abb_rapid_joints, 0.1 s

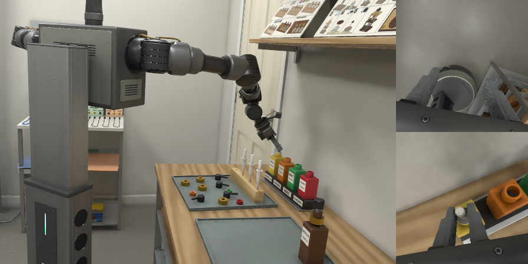R joints 87 36 -123 60 -58 -26 1, 660 -557 172, 30 -57 -76, -89 -47 0, 18. L joints 102 69 -115 109 -76 0 -6, 427 484 234, 0 0 -100, 70 -72 0, 68. Torso joints 870. Base. Camera -993 -975 598, 87 44 -22, 47 -88 7
T_ROB_R: MoveAbsJ [86.8,36.1,-123.5,60.1,-58.2,-25.9,1.4], vmax, fine, tool0;
T_ROB_R: g_MoveTo 17.6;
T_ROB_L: MoveAbsJ [102.3,68.8,-115.0,109.1,-75.7,-0.4,-6.3], vmax, fine, tool0;
T_ROB_L: g_MoveTo 67.5;
Set_torso [869.6];
Set_base [0.0,0.0,0.0];

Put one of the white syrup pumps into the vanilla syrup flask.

T_ROB_R: MoveAbsJ [86.7,36.1,-123.5,60.1,-58.3,-25.9,1.4], vmax, fine, tool0;
T_ROB_R: g_MoveTo 30.9;
T_ROB_L: MoveAbsJ [102.3,68.9,-115.0,109.1,-75.7,-0.4,-6.4], vmax, fine, tool0;
